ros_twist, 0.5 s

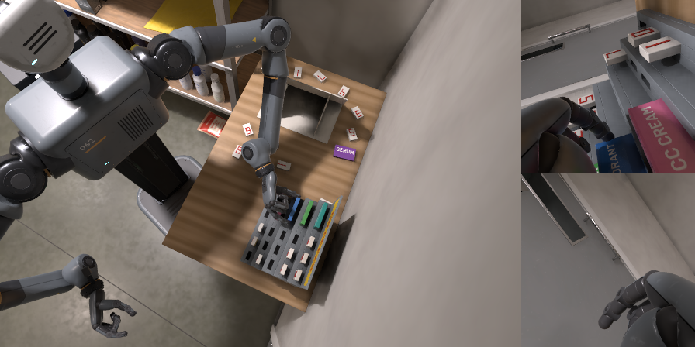R 420 -368 116, 87 44 -21, 47 -87 14, 23, tips 16 19 123, 26 74 125, 6 44 75, -13 40 67. L 541 221 136, 89 30 -35, -36 92 -13, 51, tips 17 0 124, 28 -91 126, 6 -45 64, -14 -43 56. Base. Camera 614 0 1145, -21 22 -95, 72 69 0

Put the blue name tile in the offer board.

right_twist: {linear: {x: 0.000, y: 0.000, z: 0.000}, angular: {x: 0.00, y: 0.00, z: 0.00}}
right_gripper: {position: 0.024}
right_thumb: {thumb_x: 0.000, thumb_y: 0.000, thumb_z: 0.000}
right_index: {index_x: 0.000, index_y: 0.000, index_z: 0.000}
right_middle: {middle_x: 0.000, middle_y: 0.000, middle_z: 0.000}
right_ring: {ring_x: 0.000, ring_y: 0.000, ring_z: 0.000}
left_twist: {linear: {x: 0.001, y: 0.000, z: -0.017}, angular: {x: 0.00, y: 0.00, z: 0.00}}
left_gripper: {position: 0.036}
left_thumb: {thumb_x: 0.000, thumb_y: 0.009, thumb_z: -0.002}
left_index: {index_x: 0.000, index_y: -0.007, index_z: 0.000}
left_middle: {middle_x: 0.000, middle_y: 0.000, middle_z: 0.000}
left_ring: {ring_x: 0.000, ring_y: 0.000, ring_z: 0.000}
cmd_vel: {linear: {x: 0.000, y: 0.000}, angular: {z: 0.000}}
